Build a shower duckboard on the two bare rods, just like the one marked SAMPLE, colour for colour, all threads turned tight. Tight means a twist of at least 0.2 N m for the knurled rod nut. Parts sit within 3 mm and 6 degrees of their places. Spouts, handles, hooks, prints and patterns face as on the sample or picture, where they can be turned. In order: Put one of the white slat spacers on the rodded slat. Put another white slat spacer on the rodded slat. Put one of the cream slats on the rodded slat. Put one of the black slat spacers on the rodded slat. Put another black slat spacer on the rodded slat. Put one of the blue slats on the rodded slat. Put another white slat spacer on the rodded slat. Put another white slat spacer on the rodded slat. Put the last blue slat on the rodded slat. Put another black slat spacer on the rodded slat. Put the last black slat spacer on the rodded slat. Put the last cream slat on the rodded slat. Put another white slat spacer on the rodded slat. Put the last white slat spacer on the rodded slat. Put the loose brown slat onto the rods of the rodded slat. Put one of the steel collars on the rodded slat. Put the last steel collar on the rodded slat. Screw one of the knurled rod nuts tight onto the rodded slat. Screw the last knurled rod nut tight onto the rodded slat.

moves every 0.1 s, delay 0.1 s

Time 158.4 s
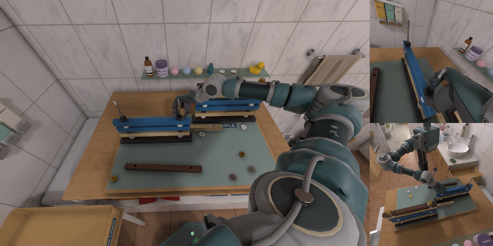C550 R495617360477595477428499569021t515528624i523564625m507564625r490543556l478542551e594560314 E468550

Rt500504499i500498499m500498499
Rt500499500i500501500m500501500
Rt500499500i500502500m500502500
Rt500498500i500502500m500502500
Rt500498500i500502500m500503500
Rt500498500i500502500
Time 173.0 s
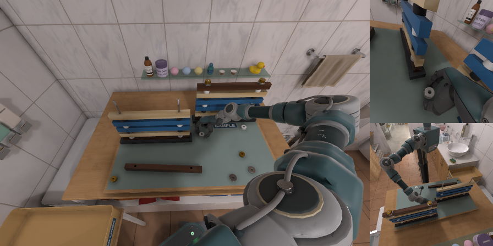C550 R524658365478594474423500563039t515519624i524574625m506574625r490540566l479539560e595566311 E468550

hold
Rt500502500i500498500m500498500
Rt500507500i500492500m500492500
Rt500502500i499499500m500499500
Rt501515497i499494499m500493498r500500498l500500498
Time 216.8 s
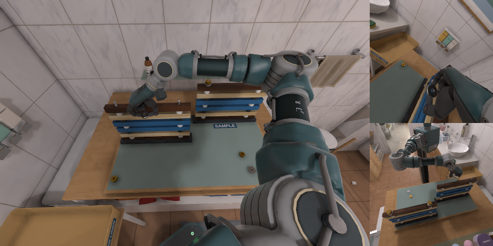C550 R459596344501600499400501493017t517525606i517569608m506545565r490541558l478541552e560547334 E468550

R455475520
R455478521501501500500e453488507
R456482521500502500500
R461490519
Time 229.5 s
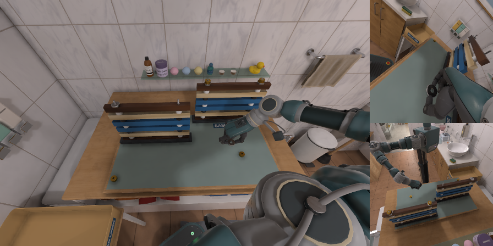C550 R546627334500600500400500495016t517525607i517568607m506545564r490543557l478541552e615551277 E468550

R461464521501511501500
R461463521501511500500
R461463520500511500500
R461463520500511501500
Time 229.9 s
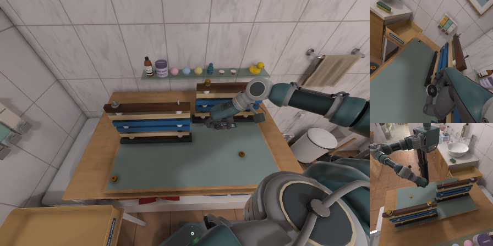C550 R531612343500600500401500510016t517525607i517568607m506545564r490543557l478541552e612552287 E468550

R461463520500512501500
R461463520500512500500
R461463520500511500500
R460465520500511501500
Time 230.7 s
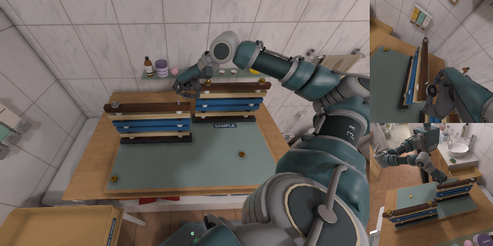C550 R499587360500600500408500538016t517525607i517568607m506545564r490543557l478541552e593553315 E468550

R479503509
R489508504
R496507500
hold
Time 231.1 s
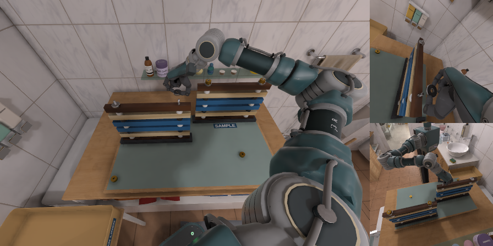C550 R494589363500600500408500539016t517525607i517568607m506545564r490543557l478541552e588554319 E468550

hold
hold
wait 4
R501502493
R502504489
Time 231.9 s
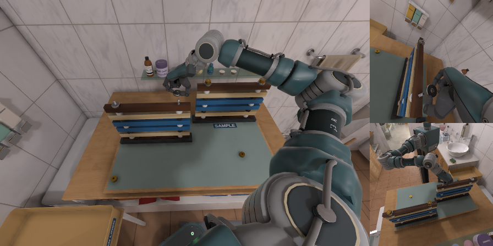C550 R494589362500600500408500539016t517525607i517568607m506545564r490543557l478541552e589554319 E468550

R503505488
R502504491
R501504495
R500504497
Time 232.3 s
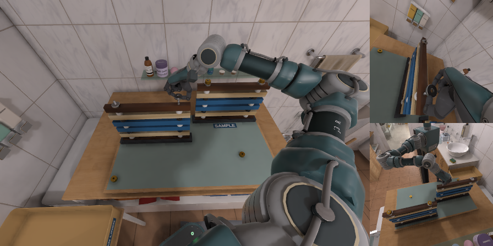C550 R495591359500600500408500539016t517525607i517568607m506545564r490543557l478541552e590554317 E468550

R500504498
R500505498
R499507498
R499510498
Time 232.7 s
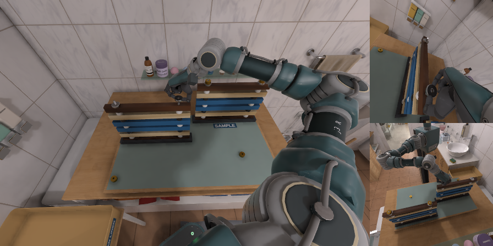C550 R495594359500600500408500539016t517525607i517568607m506545564r490543557l478541552e591555317 E468550

R499511499e502499499
R500511498
R500509498
R500508498
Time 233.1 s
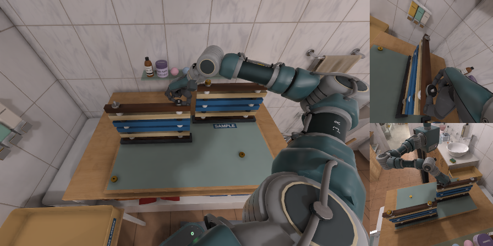C550 R495599359500600500408500539016t517525607i517568607m506545564r490543557l478541552e591555317 E468550

hold
hold
R499500498
hold
hold
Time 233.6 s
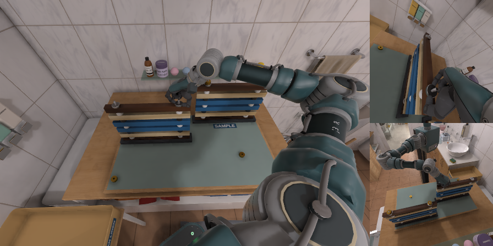C550 R495600359500600500408500539016t517525606i517568607m506545564r490543557l478541552e591555317 E468550

hold
Rt499501499i500498499
Rt501500500i500499500
Rt500499500i500501500
Rt500498500i500502500
Rt500497500i500503500
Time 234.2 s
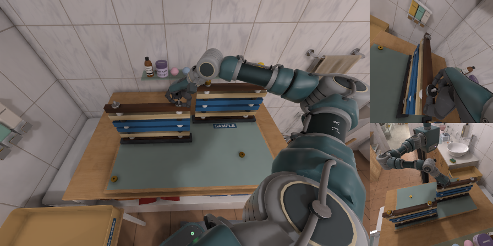C550 R495600359500600500408500539018t517524606i517569607m506545564r490543557l478541552e591555317 E468550

Rt499497500
Rt498492501i499508500m500499504r500499502l500499502
Rt497493500i498508500m500499507r500500504l500500503
Rt498494500i499508500m500499507r500500504l500499503
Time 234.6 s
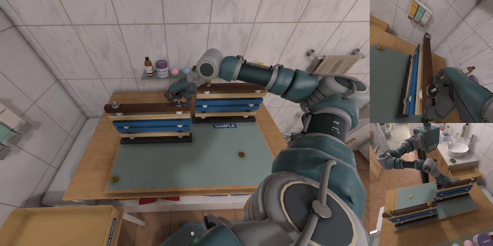C550 R495600359500600500408500539028t515517607i516576607m506544567r490542559l478541554e591555317 E468550

Rt500496500i500501500m500500506r500499503
Rm500500505r499500502l501498503
Rm500500504r499500502l501499504
R500493498t501498499i500499500r500500502
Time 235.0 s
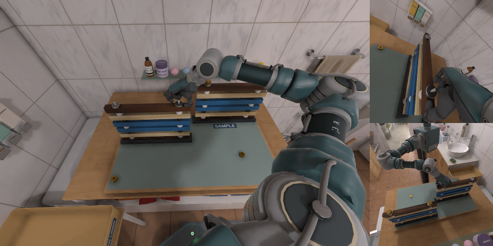C550 R495600359500600500408500539030t515515607i516578607m506543575r490542563l479539558e591555317 E468550

R500480498t501499499m500501500r500500502
R500470499t501501499m500500499r500499501
R499470498t501502499r500499501
R499479498r500499501
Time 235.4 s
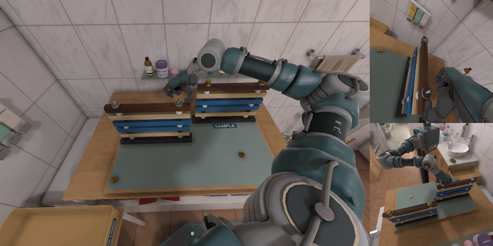C550 R495590359500600500408500539029t516516607i516577607m506544575r490541565l479539559e591554317 E468550

R499490498t500501500
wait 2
Ri500500501
Rt501498504i500503506m500500504
Rt502491512i501512514m499505522
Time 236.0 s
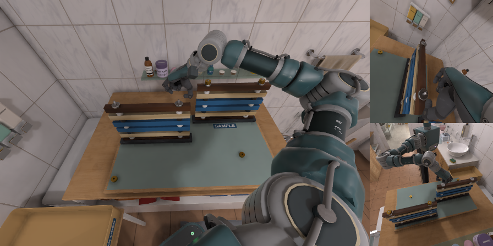C550 R495588359500600500408500539028t516517607i516577608m506543575r490540565l479539559e590554317 E468550

Rt501481516i504521515m499528543
Rt497476511i506521509m500552542
Rt499482504i506514503m501554525
Rt499490500i504505500m501533506
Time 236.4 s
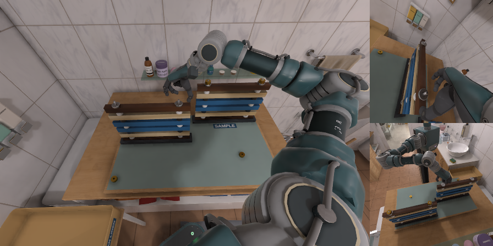C550 R495588359500600500408500539083t516494624i521603624m505582623r490540565l479539559e590554317 E468550

Ri502501500m501515500
Ri501501500
R502498498t499504501i500498500m500496500
R513491494t499509501i500492501m500489500
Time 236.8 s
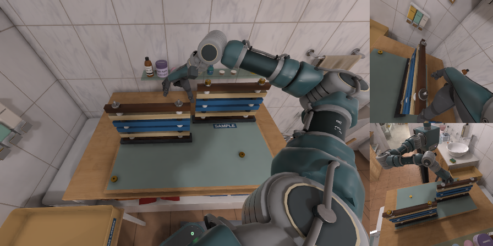C550 R495588359500600500408500539096t516489623i524604625m506605625r490540565l479539559e590554317 E468550

R527485490500498500500t499514501i500489500m500488500
R541493485500497500500t500513500m500488500
R548508482500497500500t500511500m500488500
R549522482500498500500t500512500i500494499m500488500e534502455
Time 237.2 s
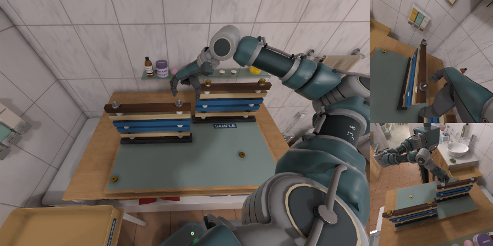C550 R507586355500600500407500537071t515504624i523591626m506590625r490540566l479539559e601553306 E468550

R546530484t500513500i500489500m500488500e530502456
R543537485500499499500t500511500i500488500m500490500e525502458
R541538485500498499500t500502500i500488500m500495500e521499459
R540539485t500502500i500495500m500497500e517499462
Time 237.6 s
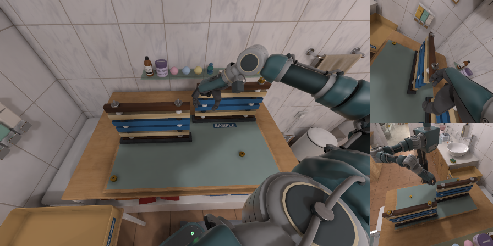C550 R525597349500600501406500535044t515518625i523580625m506575625r490540566l479539559e611553289 E468550

R541539485t500502500i500495500
R540540485t501508499m500495499
R540541485500499500500t500501500m500499500
R539541486t500499500m500501500
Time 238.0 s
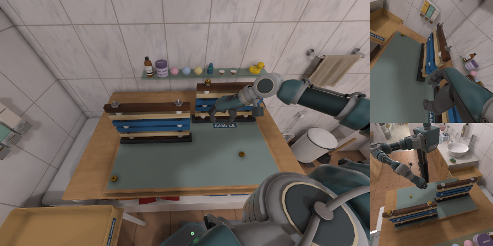C550 R542614344500600500406500534035t515522624i523573625m506571625r490540566l479539559e616552275 E468550

R539541486500499499500t500498500
R539541486
R539541486500499499500e503508485
R537541487e503512488
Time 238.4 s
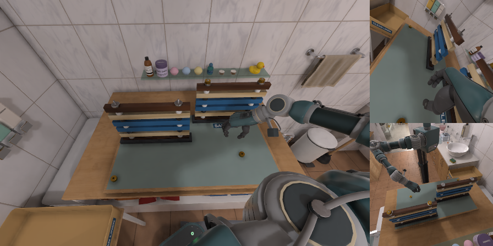C550 R558631339500600500406500533038t515520624i523573625m506573625r490540566l479539559e618552267 E468550

R534540487
R526534490500499499500
R517525494
R507513497
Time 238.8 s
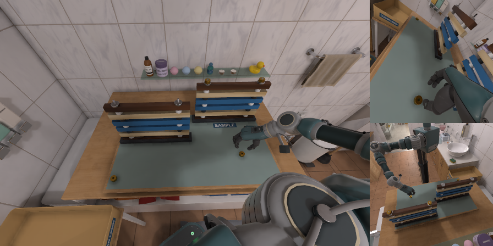C550 R571646334500600500405500532038t515520624i523573625m506573625r490540566l479539559e618556265 E468550

R502505499
hold
hold
R499499499
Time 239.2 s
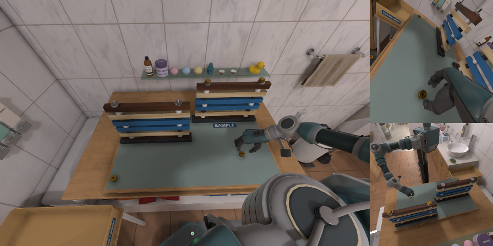C550 R572648334500600500405500532038t515520624i523573625m506573625r490540566l479539559e618556265 E468550

hold
R499506499
R499518499
R499526500
R499524500
R499516500
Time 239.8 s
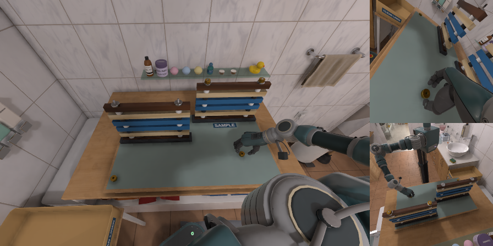C550 R572656334500600500405500532038t515520624i523573625m506573625r490540566l479539559e617559269 E468550

hold
hold
hold
hold
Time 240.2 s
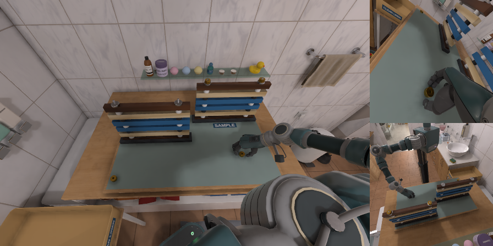C550 R572659334500600500405500532038t515520624i523573625m506573625r490540566l479539559e617560269 E468550

hold
hold
R498500500
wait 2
R499499500
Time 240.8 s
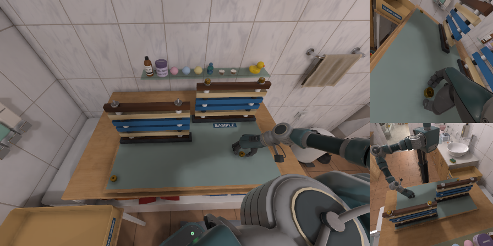C550 R572659334500600500405500532038t515520624i523573625m506573625r490540566l479539559e617560270 E468550

hold
Rt500502500i500497500m500497500
Rt500508500i500492500m500492500
Rt500510500i500495500m500490500
Rt500504500i500495500m500495500
Rt500503500i500496500m500497500
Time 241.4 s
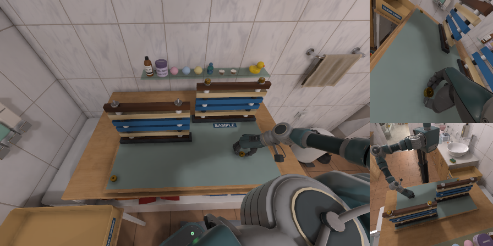C550 R572659334500600500405500532023t515528624i523567625m506565625r490540566l479539559e617560270 E468550

Rt500505499i500497499m500497499
Rt501515496i499494498m500493497r500500498l500501498
Rt502522493i499491497m500490496r500500497l501500497
R499497499t502520493r500500497l501500497
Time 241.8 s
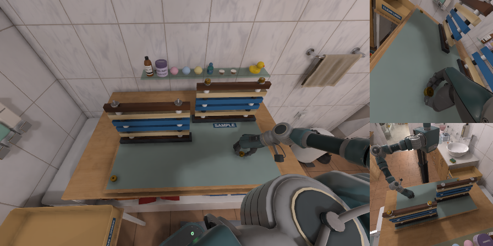C550 R572659334500600500405500532019t516530624i523564625m506564625r490541564l479540558e617560270 E468550

R495484501t501519494i499489497m499490496r500500497l501500498
R490469503t501516495i499490497m499491497r500500497l500500498
R479458506t501515495i499491497l500500498
R469456510m500492497r500501497l500500498
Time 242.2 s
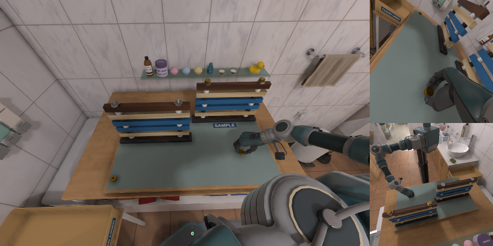C550 R570651335500600500405500532018t516530624i524564625m506563625r490540561l479539555e617556268 E468550

R462457514i498492498l500501498
R460459515500500501500t501517495i498492498r500501497l500501498
R459460514
R459460514
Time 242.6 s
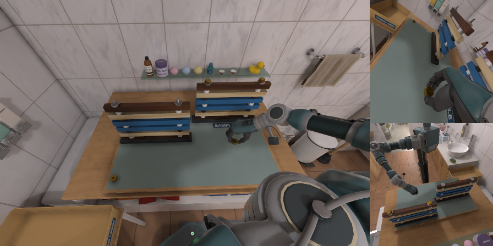C550 R555633341500600500405500532018t516530624i523564625m506563625r490541557l478540552e617552273 E468550

R459460513t501515495m500493497r500501499l500501499
R460459513
R460458513t501514496i499492498l500501499
R460458512r499501499
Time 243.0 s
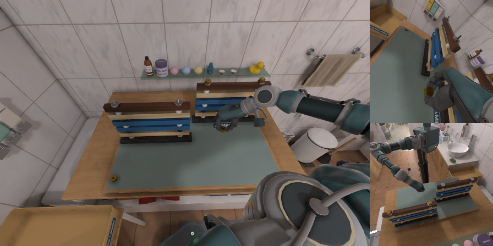C550 R539617346500600500405500531018t516530624i523564625m506563625r490542556l478541551e614551282 E468550

R460458512
R461459512
R460459512
R460459512500500501500
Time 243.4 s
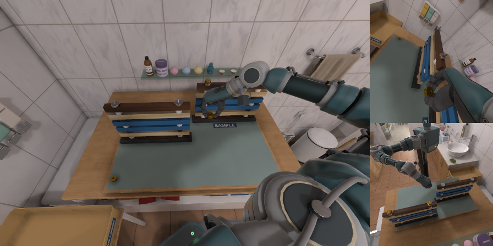C550 R524600352501600500405500531018t516530624i524564625m506563625r489543556l478542551e608553296 E468550

R459460512
R459462512t500513496i499493498m500494498e472496537
R456467512
R456474513
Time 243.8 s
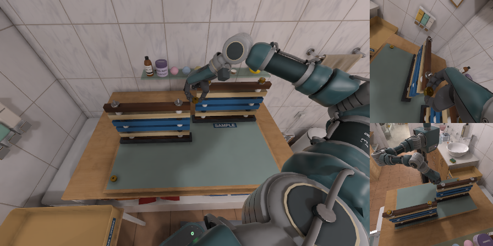C550 R507585357500600500405500531019t516530624i524564625m506563625r489543556l478542551e596553311 E468550

R465491510
R477503506
R490507501
hold
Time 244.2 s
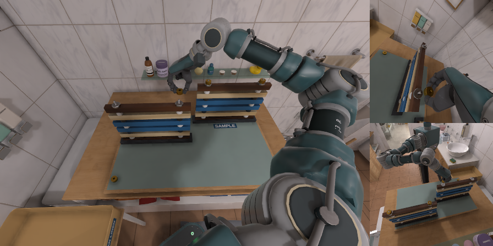C550 R495583361500600500405500531019t515530624i524564625m506563625r489543556l478542551e589553319 E468550

hold
hold
hold
hold
hold
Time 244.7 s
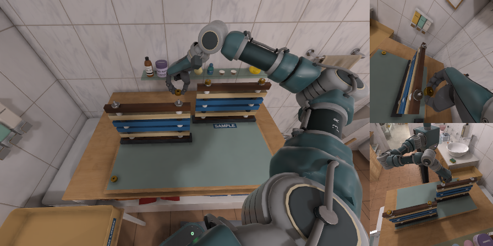C550 R495583361500600500405500531019t515530624i524564625m506563625r489543556l478542551e588553319 E468550

R500499497
hold
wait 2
R500506494
R500512491
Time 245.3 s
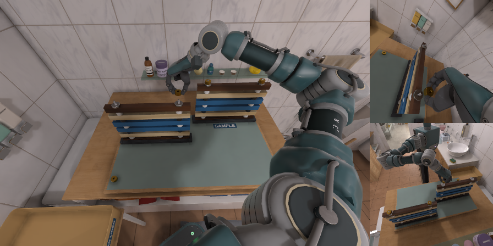C550 R495583361500600500405500531019t515530624i524564625m506563625r489543556l478542551e589553319 E468550

R500512492t501512497
R500506496t501510498i499494499m499495498
R500504498t501508498i499495499
R499505499m500496498
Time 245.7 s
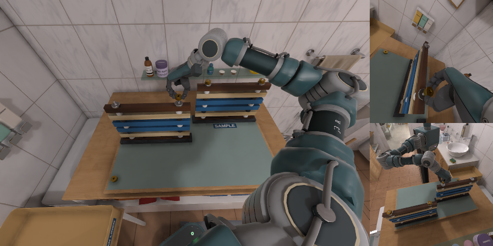C550 R495587359500600500405500531019t515529624i524564626m506563625r489543556l478542551e590554318 E468550

R499508498t501508498i500496498
R500510498m500497499
R500509498t500508498
R500505498t500510498i499495499m500496499
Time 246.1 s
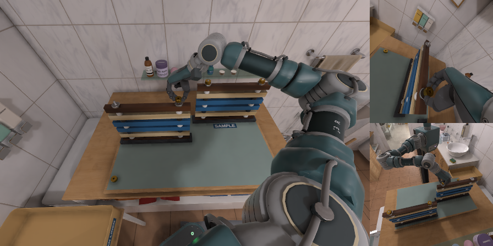C550 R495591359500600500405500531019t516529624i524564625m506563625r489543556l478542551e590555317 E468550

R499502498t500511497i499494499m500495498
Rt501512497
Rt501513496i499493498m500494497
hold
Rt501517495i498491497m500492497
R499499498500503500500t502523492i498489496m499490496
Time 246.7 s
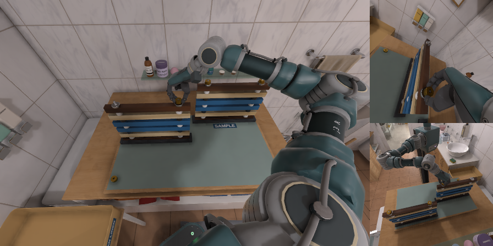C550 R495592359500600500405500531018t516530624i524564625m506563625r489543556l478542551e590555317 E468550

R498499497500507500500t503524491i498488496m499489495
R498499497500518500500t503525491i498487496m500488495
R499499497500529500500t503518494i499491497m500492497
R498499497500540500500t503520494i499490497m500491497
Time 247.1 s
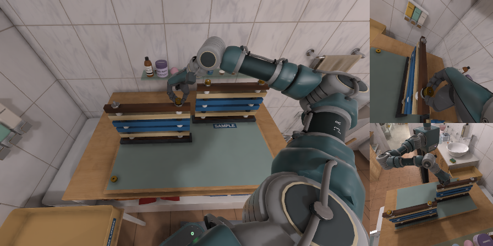C550 R495592359500600500415500553018t515530624i523563625m506562625r489543556l478542551e591555317 E468550

R498499498500546500500t503522492i499489496m500490496
R498499498500549500500t503524492m500489496
R498499499500550500500t503523492i498489497
R498499499501550500500t504522493m499490496e467497524
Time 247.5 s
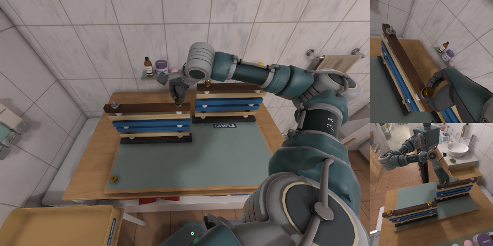C550 R495592359500600499466501594018t514530624i524563625m507562625r489543556l478542551e584555322 E468550

R497499498501550500500t504521493i498490497
R498499498500551500500t504520493
R498500498499551500500t504519494i498491497m500491496
R498500498500549500500t504518494
